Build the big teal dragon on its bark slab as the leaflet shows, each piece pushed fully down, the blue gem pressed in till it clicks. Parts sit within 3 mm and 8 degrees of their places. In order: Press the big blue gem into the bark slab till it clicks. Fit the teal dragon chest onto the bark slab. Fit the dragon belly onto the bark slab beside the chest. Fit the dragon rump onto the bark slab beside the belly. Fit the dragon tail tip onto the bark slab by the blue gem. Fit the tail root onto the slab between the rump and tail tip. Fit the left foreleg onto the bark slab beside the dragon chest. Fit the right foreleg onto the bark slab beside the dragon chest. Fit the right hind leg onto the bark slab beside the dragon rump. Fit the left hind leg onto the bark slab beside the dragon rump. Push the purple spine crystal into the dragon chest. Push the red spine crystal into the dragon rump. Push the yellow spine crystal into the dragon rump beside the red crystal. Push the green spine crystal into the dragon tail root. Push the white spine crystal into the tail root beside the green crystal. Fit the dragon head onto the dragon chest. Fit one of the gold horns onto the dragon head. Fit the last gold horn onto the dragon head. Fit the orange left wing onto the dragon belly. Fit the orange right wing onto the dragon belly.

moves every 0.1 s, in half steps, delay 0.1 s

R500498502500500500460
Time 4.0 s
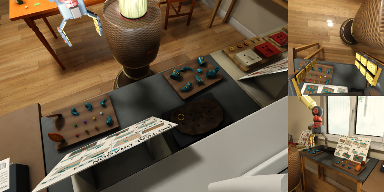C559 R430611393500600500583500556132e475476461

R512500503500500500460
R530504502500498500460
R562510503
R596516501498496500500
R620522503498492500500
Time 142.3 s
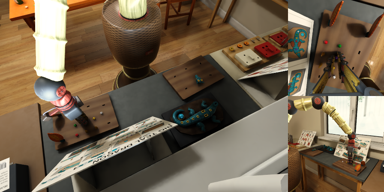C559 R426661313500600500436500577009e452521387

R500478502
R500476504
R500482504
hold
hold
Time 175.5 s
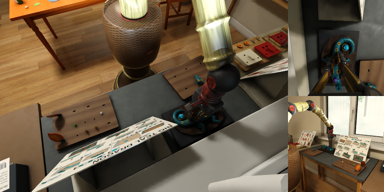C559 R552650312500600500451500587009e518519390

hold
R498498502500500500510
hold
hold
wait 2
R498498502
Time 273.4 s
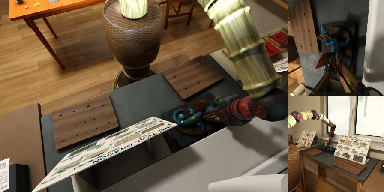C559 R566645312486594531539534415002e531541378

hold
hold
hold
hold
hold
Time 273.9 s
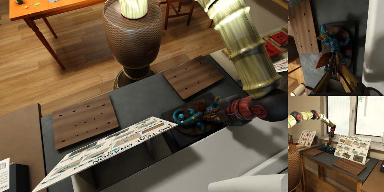C559 R566645312486594531539534415002e531541378

R498498502500500500510
R498498502500500500505
hold
hold
hold
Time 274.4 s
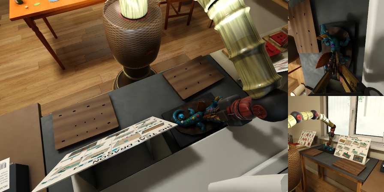C559 R566645312486594531539534415002e531541378

hold
hold
R500484500
R502470494
R507444484
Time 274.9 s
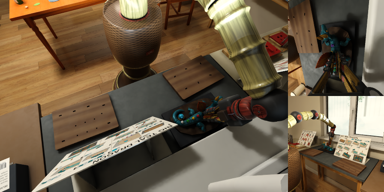C559 R566644312486594531539534415011e531541378

R509422477500500500540
R511408489498500498540
R511408513494500496540
R510426537486500493540
R505450550475500489540
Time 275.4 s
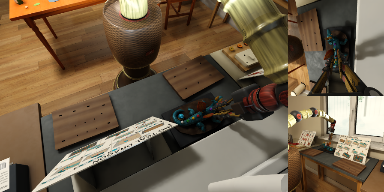C559 R569625310488595528540531414018e530534380

R501470558469500488540
R501474560469500486540
R503474560471500486500
R501480548479500489500
R500484532488500495500
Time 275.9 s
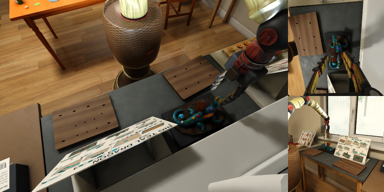C559 R570618325499600503542503409062e523503402

R499492514
hold
Re507494488
R496496502
hold
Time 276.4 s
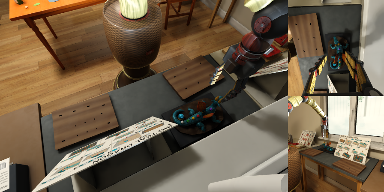C559 R570617327500600500542500409070e522498407

hold
hold
hold
hold
R510506501500514500460
R520518501500532500460
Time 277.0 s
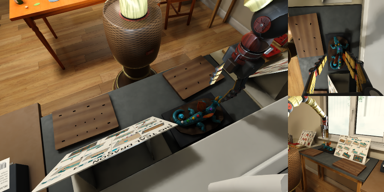C559 R570617327500600500541500409070e522498407

R530530500500558500460
R532532500498578500500
R534532500498582498460
R532530500498572498461
R526526501498546498500
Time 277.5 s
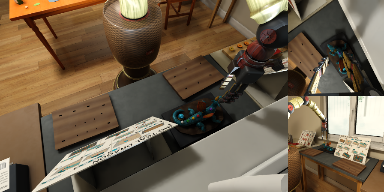C559 R578625327500600500486500401048e527503404

R520522501498524500500
R510522501
R502522500500502498500
R496528500
R496534500
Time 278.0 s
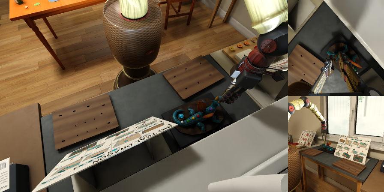C559 R582632327500600499470499405022e531508402

R496530502
R498520500500500500478
R498506500
hold
hold
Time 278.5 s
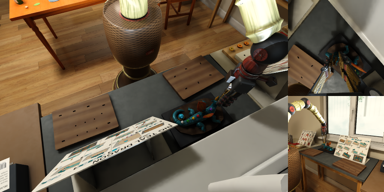C559 R582638327500600500470500405022e532511400

hold
hold
hold
hold
hold
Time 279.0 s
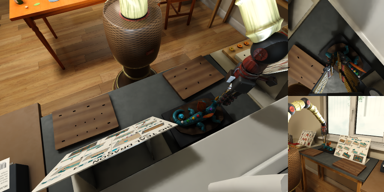C559 R582638327500600500470500405011e532511400

hold
hold
hold
R496498498
R494498494
R494498494
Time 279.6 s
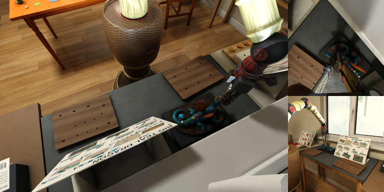C559 R582638327500600500470500405010e532511400

hold
hold
hold
R496498500500500500510
hold
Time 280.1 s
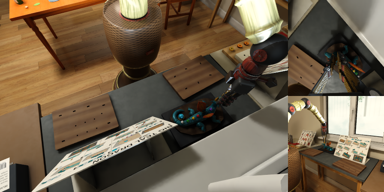C559 R582638326500600500470500405010e532511400

hold
hold
R498496502
hold
R498486502
